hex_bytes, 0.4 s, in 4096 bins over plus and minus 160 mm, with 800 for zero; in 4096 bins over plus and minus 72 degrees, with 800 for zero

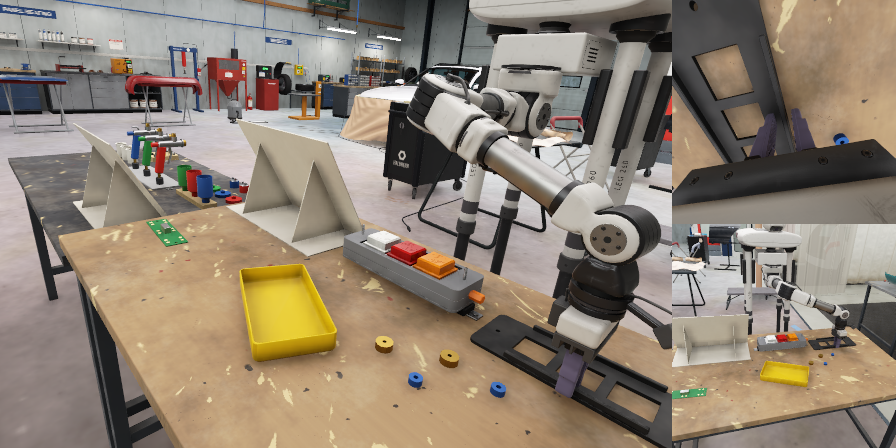R 352 385 443, 0 100 0, -74 0 -67, 22. Base. Camera 407, 2 36 93, 100 -6 0

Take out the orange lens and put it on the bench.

7B57F550B800800800CBC800800800
